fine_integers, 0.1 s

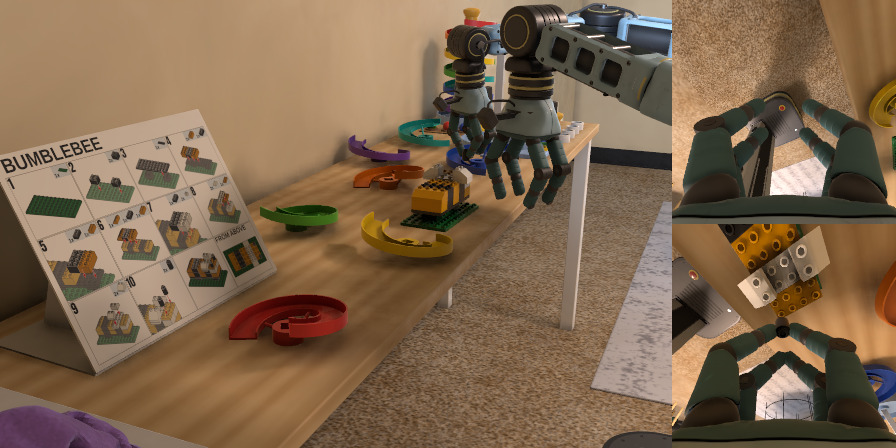R 539 -134 128, -5 -11 -99, 85 -53 2, 8, tips 18 -13 129, 19 11 131, -19 5 131, -19 -4 131. L 307 390 190, -1 -1 -100, 87 -50 0, 37, tips 18 27 131, 19 -27 131, -19 -26 131, -19 26 131. Base. Camera 54 1506 492, 42 -86 -30, -90 -44 0
53879,-13366,12786,26839,14766,-1526,810,1804,-1332,12890,1857,1097,13052,-1857,526,13078,-1857,-367,13076,30680,39032,19033,27172,15720,-122,3737,1840,2661,13081,1857,-2696,13108,-1857,-2626,13130,-1857,2625,13139,0,0,0

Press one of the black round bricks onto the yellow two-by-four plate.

53870,-13363,12776,26854,14748,-1511,0,1860,1474,11233,1907,-3196,9304,-1857,-3737,9015,-1857,3851,8915,30704,39027,19026,27176,15725,-120,3678,1840,2642,13077,1857,-2617,13104,-1857,-2634,13124,-1857,2584,13128,0,1,0
